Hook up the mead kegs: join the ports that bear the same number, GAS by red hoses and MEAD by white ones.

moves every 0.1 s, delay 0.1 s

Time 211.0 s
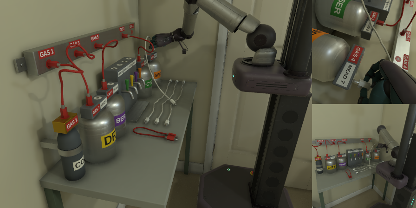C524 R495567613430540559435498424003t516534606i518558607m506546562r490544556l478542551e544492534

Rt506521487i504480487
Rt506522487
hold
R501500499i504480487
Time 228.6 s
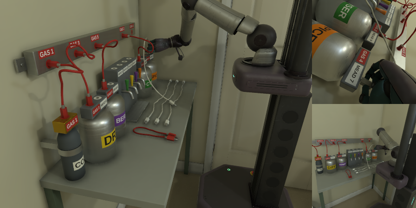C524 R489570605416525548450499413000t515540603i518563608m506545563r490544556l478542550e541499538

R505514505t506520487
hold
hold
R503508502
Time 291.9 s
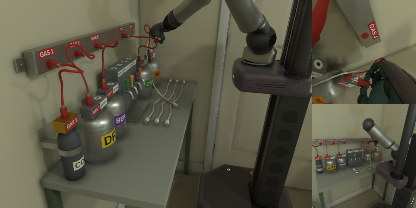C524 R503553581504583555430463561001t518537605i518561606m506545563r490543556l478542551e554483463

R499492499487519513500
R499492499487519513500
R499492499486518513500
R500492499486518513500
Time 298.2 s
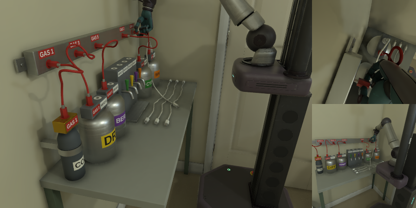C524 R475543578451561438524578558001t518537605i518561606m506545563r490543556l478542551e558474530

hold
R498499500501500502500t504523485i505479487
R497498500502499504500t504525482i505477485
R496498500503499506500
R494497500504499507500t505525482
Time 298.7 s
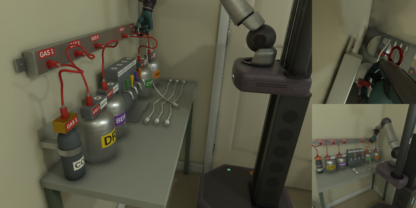C524 R474543578451561438523578559001t517537605i518561606m506545563r490543556l478542551e558474530

R492496500i505476484
R489494499503499505500
R488494499
R489494499
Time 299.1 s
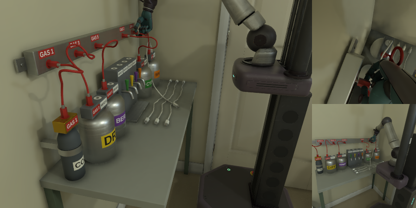C524 R473543578448561440519577561000t516538605i518562606m506545563r490543556l478542551e559473529

hold
hold
hold
hold
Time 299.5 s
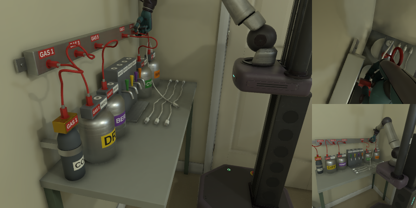C524 R473542578447560440518577562000t515539604i518562607m506545563r490543556l478542551e558473529

R490494498
R489493498
R488492497
R488491497
hold
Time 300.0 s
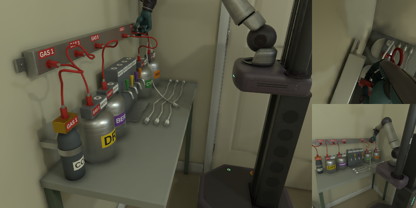C524 R472542578447560440518577562000t515539604i518563607m506545563r490543556l478542551e558473529

hold
R490493498
R490494498
hold
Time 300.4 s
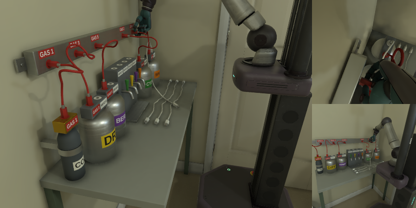C524 R472541578447561440518577562000t515540604i518564607m506545563r490543556l478542551e558473529

hold
R490495498
R489496497
R489497497
R488497497
hold
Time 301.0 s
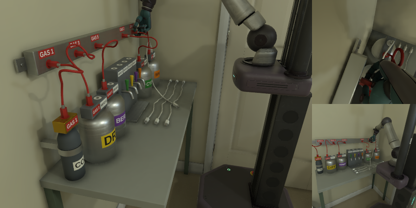C524 R471541578447560441518577562000t515540604i518564607m506545563r490543556l478542551e558473529

R489497497
hold
hold
hold
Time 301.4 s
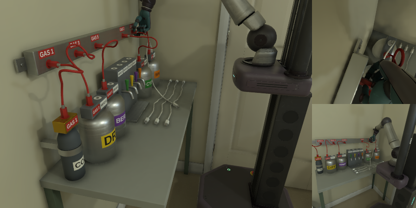C524 R471542578447560441518577562000t515540603i518564607m506545563r490543556l478542551e558473529

hold
R495498498
R497499500
R500501501
R503501501
R504501501
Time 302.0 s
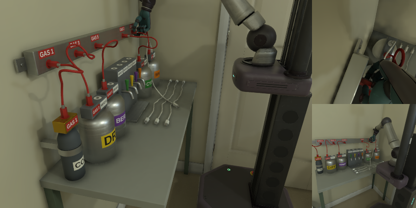C524 R471542578447560440517577562000t516540604i518564607m506545563r490543556l478542551e558473529

R504501500
R504501500
hold
hold
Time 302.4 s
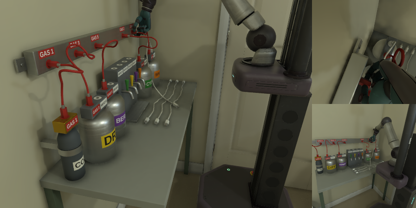C524 R471542578447560440516576563000t517539604i518563607m506545563r490543556l478542551e559473529

hold
Rt504520486i505476485m500500501
Rt502509495i502486493m500499505r500498504l501499503
R503500500t501494501i500499499m500499509r500497508l501497505
Rt500488502i499505501m500501507r500499505l500498504
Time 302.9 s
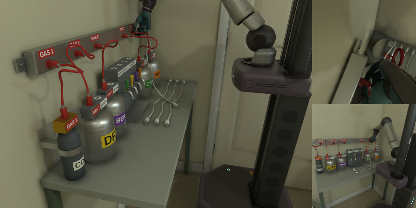C524 R471542578447560440516576563001t517538604i518562607m506544566r490542558l479541553e559472529

Rt500488502i499506501m500500506r500500503l500499503
Rt499491502i499506501r500500503l500499503
Rt500498500i500502500m500499503l500500503
Rr499500504l500500502
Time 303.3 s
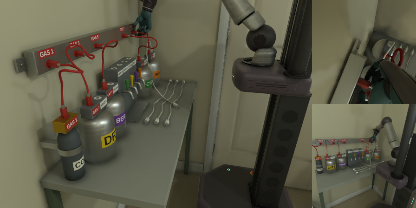C524 R472542578447560440516576563016t517525607i517569608m506544573r490540564l479539558e559472529

Rt500501500i500499500
R500500499i500499500m499500502r500500503
Rr500500502
R500499500
R502495503
R506489509m500501502r500501500
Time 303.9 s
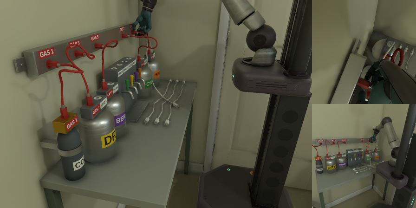C524 R472542578447560440517576563014t517526607i517568608m506543574r490540568l478539559e559472529

R511484512502497502500r500500499
R515480512504494504500m501500500
R518480507507489507500r500500499
R518482501510486509500m500500499r500500499
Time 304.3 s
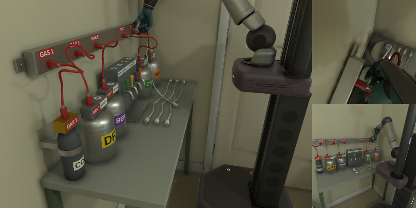C524 R474538581448561440514576564015t517526607i517568608m506544575r490540567l478539559e561471530

R518484496512483511500
R518485493513481511500
R518485492514481512500
R518485492514480512500
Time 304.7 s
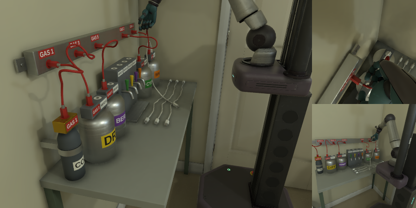C524 R479533581452562439496568573015t517526607i517568608m506544575r490540567l478539559e568466527

R518486492514481512500
R518486492513481512500
R518486492513481512500
R518485491513480512500
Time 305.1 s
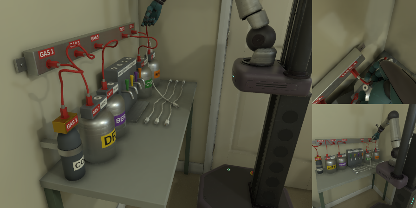C524 R485529578456566439472555579015t517526607i517568608m506544575r490540566l478539559e576460525

R518485492514480512500
R518485492514480512500
R518486492514481512500
R518486492513481512500
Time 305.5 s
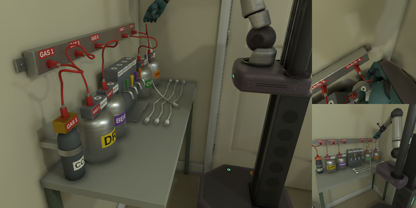C524 R490525576461570440449538577015t517526607i517568608m506544575r490540566l478539559e584457523

R518490490513480511500
R519496487513480509500
R521507482514479506500
R522519477515479503500
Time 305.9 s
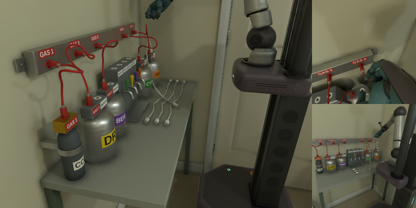C524 R495522573465574442431521569015t517526607i517568608m506544575r490540566l478539559e591454522

R524530473516479501500
R524536470516479500500
R525540469516479499500
R526541468516479498500
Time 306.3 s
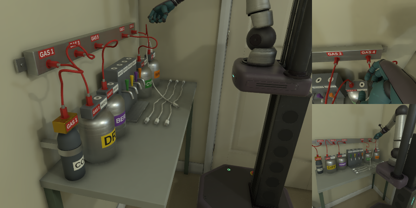C524 R502530565475582449417509554015t517526607i517568608m506544574r490540566l478539559e595453519

R526542468516479498500
R525542467516479498500
R524543467516479499500
R523545468514479499500
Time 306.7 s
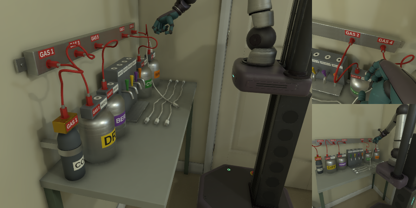C524 R510543556488590459407503536015t517526607i517568608m506544575r490540566l478539559e597452517

R520550469511478499500
R517556471507478499500
R513563472504477500500
R511567473502477500500
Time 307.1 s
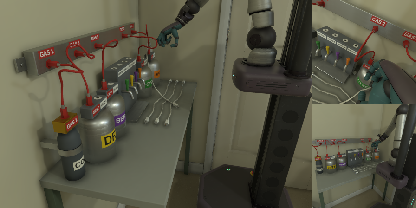C524 R516558546497595470401501514015t517526607i517568608m506544574r490540566l478539559e596452518

R510569474500477501500
R510569474499477501500
R510569474499477501500
R509569474499477500500
